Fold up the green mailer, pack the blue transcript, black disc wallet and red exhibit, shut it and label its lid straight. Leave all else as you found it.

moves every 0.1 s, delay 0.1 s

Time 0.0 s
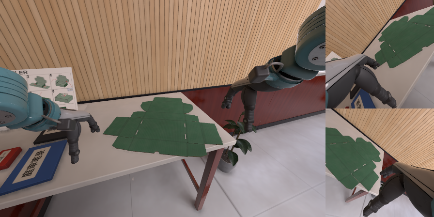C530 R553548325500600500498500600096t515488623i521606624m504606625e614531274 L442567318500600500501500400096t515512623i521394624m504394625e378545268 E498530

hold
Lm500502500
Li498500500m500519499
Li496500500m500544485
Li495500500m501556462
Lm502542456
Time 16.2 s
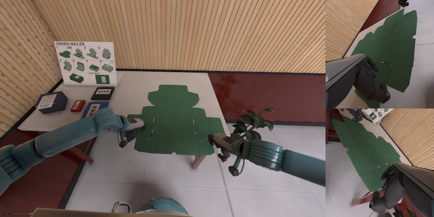C549 R557635305499600501466499594026t516519606i516575608m506544574e627569244 L470635326493600495430491429026t517481606i516425607m506457574e393585276 E503549

R465500499510499504500 L538500528505518497500
R466500499510499504500 L537501527505518498500
R465500500510498504500e482526503 L536501527506518498500
R466500500510498504500e480525503 L534503526505517497500
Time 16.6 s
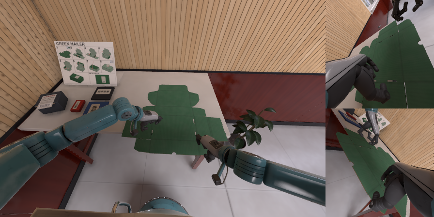C549 R542635305493599516465483592026t516519606i516575608m506544574e620581245 L487635339496600503413498450026t517481606i516425607m506457574e407586287 E503549

R466501500510499504500e478526500 L531507525505515497500
R465501499510499504500 L525517520504512498500
R467502499509498503500 L518525513503509499500
R480513501506499502500 L509522506502505500500
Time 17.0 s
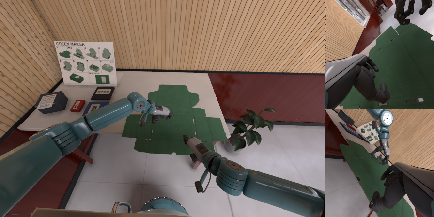C549 R525635306487594531464466587026t516519606i516575608m506544574e608595245 L501641350501600510404504472026t517481606i516425607m506457574e424586295 E503549

R494525502 L502515501501502501500
R500530503 L499510498500500502500
R500528504e495505498 L499510497
R501518508 L499510498499499502500
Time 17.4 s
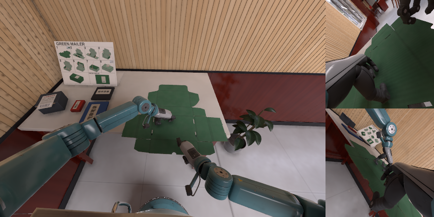C549 R521645307486593535464462586026t516519606i516575608m506544574e604599243 L503647350500599511403503475026t517481606i516425607m506457574e427587294 E503549

R501507513 L499513497t501500500
R501501516 L499513497499500502500t501500501i500500501
R501500516
R501500511 Lt500500501i500501501
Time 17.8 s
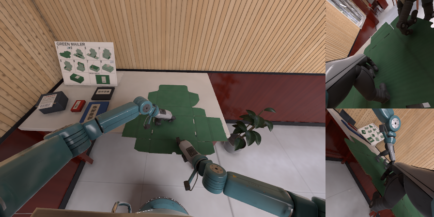C549 R522648312486593535464462586026t516518607i516575608m506544574e603599245 L503647351499599511403501474026t516481606i516425606m506457574e428587295 E503549

Lt500497500i500504500m500500498
Lt500495500i501505500m500500497
Lm500500497
Lt501496500i500502501m500500497
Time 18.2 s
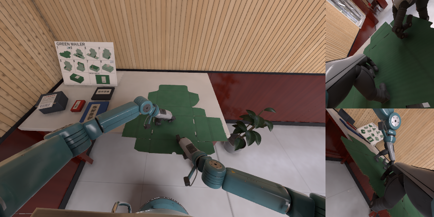C549 R522648315486593535464462586026t516518607i516575608m506544574e603599247 L503647350498599510403501474024t516481606i517428606m506456572e428587295 E503549

Lt501498500i500500501m500500497
R501500502 Li500499501m500500497
Rt500501500 Lt501500501i500498502m500500497
R501500502 L499512498m500500499
Lm500500501
Lt500502501i499497502m500500503
Rt499501499
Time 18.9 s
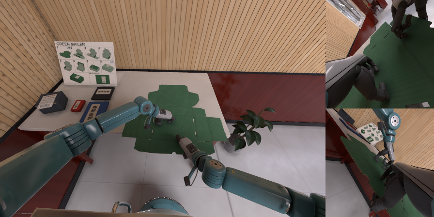C549 R522648315486593535464462586026t517518607i516575608m506544574e603599247 L503647350498599510403501475021t516479605i517429606m506456568e428587295 E503549

R500497502 Lm500500502
R500490503 Lm500500502
R501482506
R501475510
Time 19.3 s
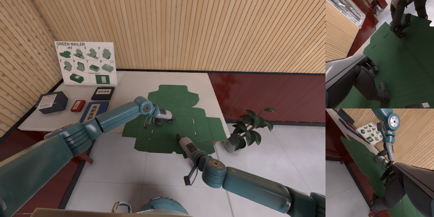C549 R522645315486593535465462586026t517518607i516575608m506544574e604598248 L503647350498599510403501475022t515479605i517429606m506457571e428587295 E503549

R501471516t499501499 Lt501502501m500500501
R500472521e503488522
R500477526
R500483530t500502499
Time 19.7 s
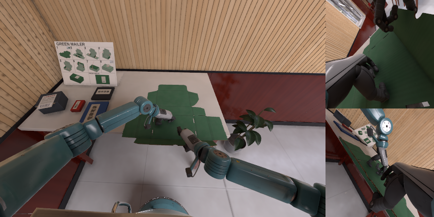C549 R523635322486593535465462586027t516517607i516575608m506544574e605593255 L503647350498599510403501475022t515479605i517428606m506457572e428587295 E503549

R502490533
R503497534t499503498
R504506533
R504515530
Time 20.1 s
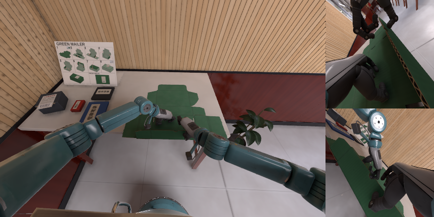C549 R524632333486593535465463586027t518518607i516575608m506544574e604592261 L503647351498599511403501475022t515479605i517428606m506457572e428587295 E503549

R503516522
R502509512
hold
hold
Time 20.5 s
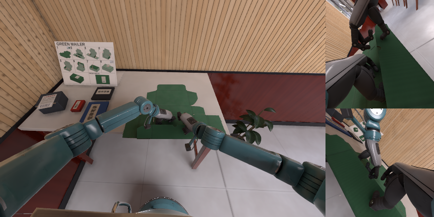C549 R525636341485593535464462586025t518520605i516575608m506544574e602592264 L503647351498599511403501475022t515479605i517427606m506457572e428587295 E503549

R502489495t498500500e507493500
R505475485e515488497
R513475477e522487489
R521481473e527486481
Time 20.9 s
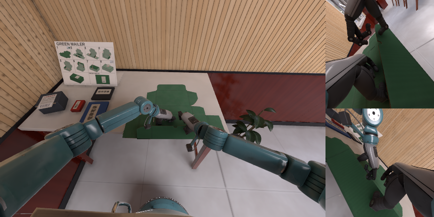C549 R526630337486593535465462586025t516520606i516575608m506544574e605589263 L503647350498599511403501475022t515479605i517427606m506457572e428587295 E503549

R527486472500500501500t499499500e529483475
R529490473501500501500t499499501e529480472
R531497476t500499501
R531505479501501500500
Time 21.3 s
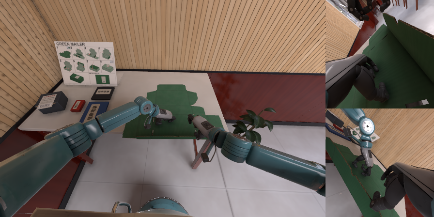C549 R536623326485592536465461585025t515519606i516575608m506544574e617582253 L503647351498599511403501475022t515479605i517427606m506457572e428587295 E503549

R532510483t501500500
R532514486501501501500
R523525491
R514534499500499500500
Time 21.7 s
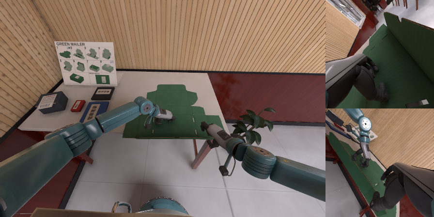C549 R550627317485591538466459585026t516519606i516575608m506544574e625574240 L503647351498599511403501475022t515479605i517427606m506457572e428587295 E503549

R511521514500494500500
R511503527500489500500
R506494533499486499500
R498493533499484500500
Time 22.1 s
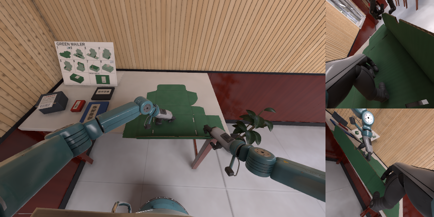C549 R555634322481591537459459581026t516519606i516575608m506543573e625574241 L503647351498599511403501475022t515479605i517427606m506457572e428587295 E503549

R488493531500483501500m500500502
R480492528500483500500
R473493522500483500500m500501500
R469495516500483500500m500500499
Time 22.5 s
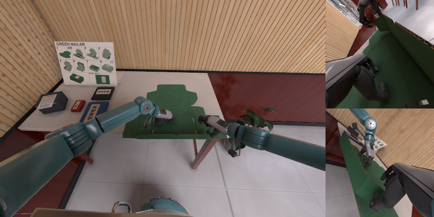C549 R550631334473591531440459569026t516518606i516575608m506543575e623566257 L503647351498599511403501475022t515479605i517428606m506457572e428587295 E503549

R466498508500483500500
R465500500500483500500
R466502491499483500500
R468504484499483499500
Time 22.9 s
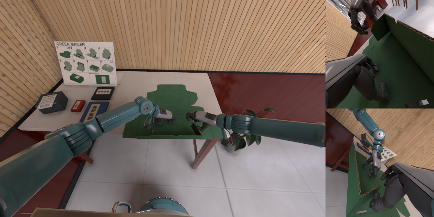C549 R536630338466591524425459551026t516519606i516575608m506544574e616559274 L503647351498599511403501475022t515479605i517428606m506457572e428587295 E503549

R473507476500486499500
R478508472500490500500
R488505481500494501500
R496502494
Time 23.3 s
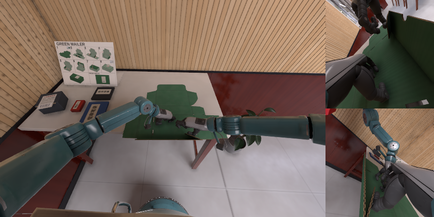C549 R524632328463591516416459535026t516519606i516575608m506543574e611558280 L503647351498599511403501475022t515479605i517428606m506457572e428587295 E503549

R500501500499500500500
Rt501500501
hold
hold
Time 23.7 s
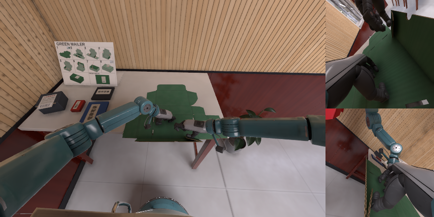C549 R523633326462591515415459533026t516519607i516575608m506543574e611558280 L503647351498599511403501475022t515479605i517428606m506457572e428587295 E503549

Rt501499500
hold
R499501500
hold
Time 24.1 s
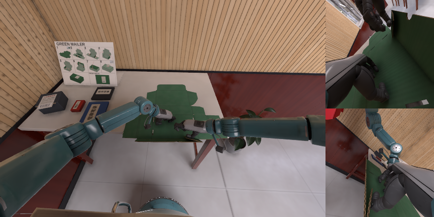C549 R523633326462591515415459533026t516518607i516575608m506543574e611558280 L503647351498599511403501475022t515479605i517428606m506457572e428587295 E503549

hold
hold
R510488513500505500500t501500499
R521476526500510500500
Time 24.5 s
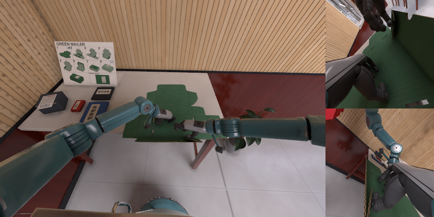C549 R523632326462591515415459534026t516518607i516575608m506543574e611558280 L503647351498599511403501475022t515479605i517428606m506457572e428587295 E503549

R528476530500513499500
R529482528499512498500t499500500
R529489529499511497500
R528494531499511496500
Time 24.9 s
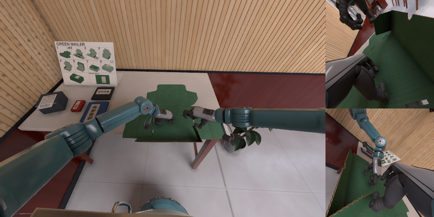C549 R535623339467592521422461549026t517518606i516575608m506543574e615550278 L503647351498599511403501475022t515479605i517428606m506457572e428587295 E503549

R528502532498509495500
R527508533497508495500
R526514536497507494500
R526519538497506493500
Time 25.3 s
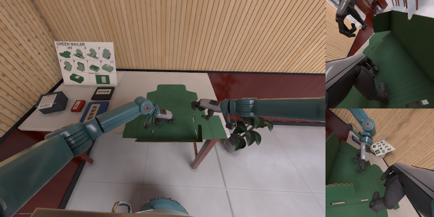C549 R549625354478595521427469561026t516518606i516575608m506543574e610544284 L503647351498599511403501475022t515479605i517428606m506457572e428587295 E503549

R526521539497505492500
R526521539497505492500e471511521
R526521540498506493500e470520518
R525522537498506493500e468527515
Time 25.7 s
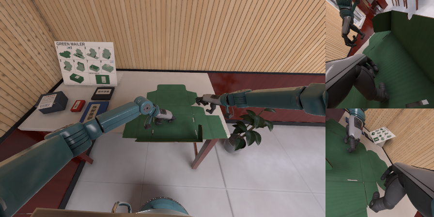C549 R560633368488598518429479567026t516518606i516575608m506543574e601545291 L503647350498599511403501475022t515479605i517428606m506457572e428586295 E503549

R514520523e476527508
R503519507e488523501
R498519501500501499500e494520498
R498518501e494520497
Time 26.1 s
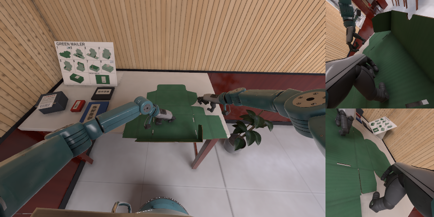C549 R565641376493598517430483570026t516518606i516575608m506543574e590557295 L503647351498599511403501475022t515479605i517428606m506457572e428587295 E503549

R498514501e494515498
R499509501e496508499
R499507500
R499506501
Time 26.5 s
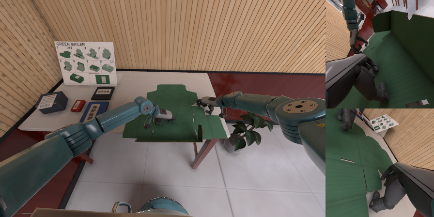C549 R564646376494598517431484570026t516518606i516575608m506543574e588563295 L503647351498599511403501475022t515479605i517428606m506457572e428587295 E503549

R496504501t501500500
R494504500
R492504500
R492503500
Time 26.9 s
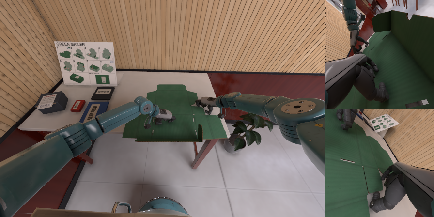C549 R563646376495598517431484571026t515518606i516575608m506543574e587563295 L503647351498599511403501475022t515479605i517427606m506457572e428587295 E503549

R492504500t502501500
hold
hold
Rt504502500
R494503500
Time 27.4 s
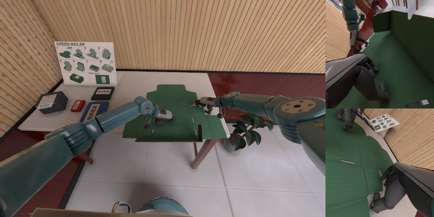C549 R563646376495598517431484570027t514518607i516575608m506543574e587563295 L503647351498599511403501475022t515479605i517428606m506457572e428587295 E503549

R493501500t505502500
R493498500
R493495500
R492491500t506503499
R487481500
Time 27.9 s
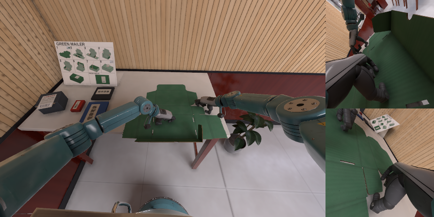C549 R562645376495598517431484570027t514517607i516575608m506543574e589560295 L503647350498599511403501475022t515479605i517428606m506457572e428587295 E503549

R481472500t507504498
R473471500
R467476499t508504498
R461485499
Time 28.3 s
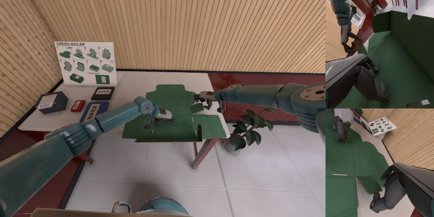C549 R557634377495598518431484570026t515519606i516575608m506543574e591550297 L503647351498599511403501475023t515480606i517428606m506457572e427587295 E503549

R459495499
R461507499t504499501
R464516499t502497502
R468524499t499496502
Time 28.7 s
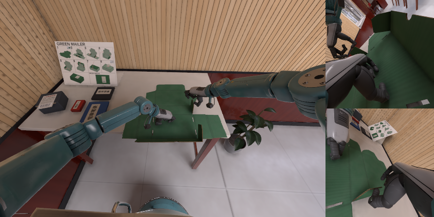C549 R540630377494598516430484570022t522522605i516575608m506543574e581545301 L503647350498599510403501475023t515480606i517428606m506457572e428587295 E503549

R470524501t498497502
R476529501
R482530501t497498501
R490520501t497499500
